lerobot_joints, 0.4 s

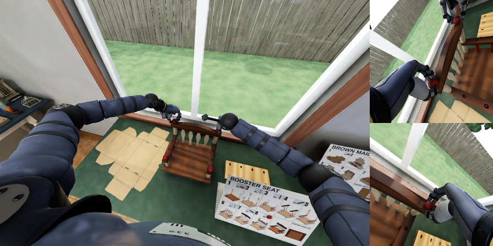R joints 54 22 -72 87 23 -75 67, 607 -60 296, 1 0 -100, 100 -5 1, 22, tips 14 29 124, 24 66 125, 6 65 125, -10 43 56, -22 42 51. L joints 69 47 -89 81 85 -36 -12, 612 212 293, 0 0 -100, -73 68 -1, 23, tips 16 -28 124, 24 -65 125, 6 -66 125, -10 -43 56, -22 -42 51. Torso joints 929. Base. Head 14 49. Camera 125 20 877, 63 16 -76, 25 -97 0
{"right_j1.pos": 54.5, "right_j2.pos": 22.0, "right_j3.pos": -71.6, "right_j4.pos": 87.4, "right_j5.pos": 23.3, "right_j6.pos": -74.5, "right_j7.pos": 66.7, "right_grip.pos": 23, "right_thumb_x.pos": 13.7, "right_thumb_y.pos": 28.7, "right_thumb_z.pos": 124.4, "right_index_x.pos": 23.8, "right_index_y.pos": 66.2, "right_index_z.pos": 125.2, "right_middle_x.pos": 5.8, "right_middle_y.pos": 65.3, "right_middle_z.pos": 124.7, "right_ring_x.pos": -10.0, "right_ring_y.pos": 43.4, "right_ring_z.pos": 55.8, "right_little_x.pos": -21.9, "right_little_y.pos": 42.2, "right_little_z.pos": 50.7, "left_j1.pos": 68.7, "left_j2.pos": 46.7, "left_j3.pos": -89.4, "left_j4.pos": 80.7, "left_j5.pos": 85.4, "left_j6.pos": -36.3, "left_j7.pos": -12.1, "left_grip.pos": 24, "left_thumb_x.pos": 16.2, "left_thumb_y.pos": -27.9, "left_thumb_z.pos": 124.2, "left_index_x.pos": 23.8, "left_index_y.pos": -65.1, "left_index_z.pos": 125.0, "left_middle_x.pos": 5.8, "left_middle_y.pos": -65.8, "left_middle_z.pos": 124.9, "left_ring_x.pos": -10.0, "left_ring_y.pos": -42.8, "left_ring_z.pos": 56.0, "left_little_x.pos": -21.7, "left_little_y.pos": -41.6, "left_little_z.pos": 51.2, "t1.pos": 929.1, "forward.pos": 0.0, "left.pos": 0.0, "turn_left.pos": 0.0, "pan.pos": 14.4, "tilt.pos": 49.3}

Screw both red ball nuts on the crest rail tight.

{"right_j1.pos": 54.8, "right_j2.pos": 22.3, "right_j3.pos": -71.9, "right_j4.pos": 87.1, "right_j5.pos": 24.5, "right_j6.pos": -73.2, "right_j7.pos": 64.1, "right_grip.pos": 8, "right_thumb_x.pos": 17.4, "right_thumb_y.pos": 34.7, "right_thumb_z.pos": 123.3, "right_index_x.pos": 23.4, "right_index_y.pos": 63.6, "right_index_z.pos": 124.9, "right_middle_x.pos": 5.6, "right_middle_y.pos": 63.7, "right_middle_z.pos": 124.7, "right_ring_x.pos": -10.2, "right_ring_y.pos": 43.2, "right_ring_z.pos": 55.6, "right_little_x.pos": -21.2, "right_little_y.pos": 41.4, "right_little_z.pos": 51.3, "left_j1.pos": 69.0, "left_j2.pos": 46.8, "left_j3.pos": -90.0, "left_j4.pos": 81.7, "left_j5.pos": 81.7, "left_j6.pos": -35.9, "left_j7.pos": -6.3, "left_grip.pos": 7, "left_thumb_x.pos": 15.0, "left_thumb_y.pos": -38.4, "left_thumb_z.pos": 121.1, "left_index_x.pos": 23.5, "left_index_y.pos": -60.8, "left_index_z.pos": 123.6, "left_middle_x.pos": 5.7, "left_middle_y.pos": -60.7, "left_middle_z.pos": 122.8, "left_ring_x.pos": -10.1, "left_ring_y.pos": -42.5, "left_ring_z.pos": 56.0, "left_little_x.pos": -21.0, "left_little_y.pos": -40.9, "left_little_z.pos": 51.8, "t1.pos": 929.2, "forward.pos": 0.0, "left.pos": 0.0, "turn_left.pos": 0.0, "pan.pos": 14.5, "tilt.pos": 49.3}
